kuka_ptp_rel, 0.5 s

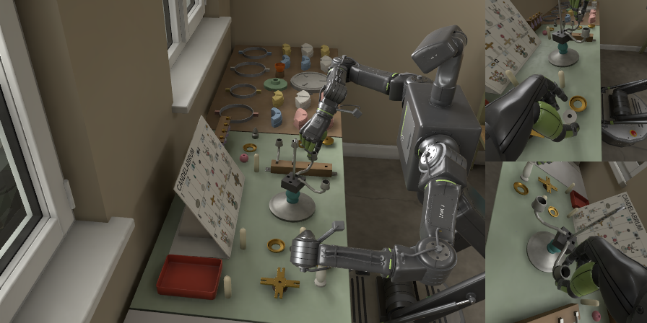R joints 86 42 -79 129 70 -68 29, 386 -41 163, 9 -6 -99, 52 85 0, 12, tips 15 28 125, 16 63 125, 7 45 62, -10 43 56, -22 42 51. L joints 34 75 -32 83 126 -95 -45, 349 386 114, -47 -28 -84, -50 87 -1, 30, tips 15 -16 124, 15 -77 125, 6 -43 74, -10 -41 66, -21 -39 59. Torso joints 331. Base. Camera 418 1376 1106, 12 -81 -57, -99 -14 -2

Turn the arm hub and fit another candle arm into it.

R: PTP_REL {A1 3.42, A2 -16.06, A3 -3.28, A4 5.52, A5 -11.18, A6 -22.81, A7 41.94}
R: GRIP(0.0)
L: PTP_REL {A1 0.12, A2 0.05, A3 0.05, A4 0.20, A5 0.02, A6 -0.02, A7 0.26}
L: GRIP(29.5)
SET_torso({t1 -1.0})
